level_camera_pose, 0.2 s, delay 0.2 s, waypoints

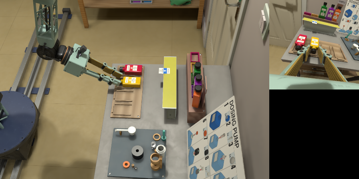R -164 1163 952, 83 54 -12, -9 -8 -99, 38. Camera 1204, -5 80 60, 100 6 0
R459791488583554488491492401038

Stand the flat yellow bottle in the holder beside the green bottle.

R460792488583554488491493401021
